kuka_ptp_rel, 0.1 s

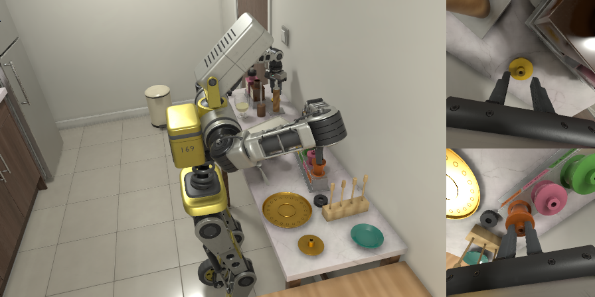R joints 119 29 -117 115 -79 72 -71, 399 -106 128, 12 -7 -99, 50 87 0, 16. L joints 92 66 -105 48 99 -79 11, 455 603 56, 3 2 -100, -49 87 0, 36. Torso joints 462. Base. Camera -70 -1061 923, 10 81 -58, 98 -18 -8

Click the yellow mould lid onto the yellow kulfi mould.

R: PTP_REL {A1 -0.09, A2 0.00, A3 -0.06, A4 0.04, A5 -0.13, A6 -0.08, A7 0.06}
R: GRIP(0.4)
L: PTP_REL {A1 -1.53, A2 -0.42, A3 0.17, A4 -0.69, A5 0.54, A6 1.20, A7 -0.35}
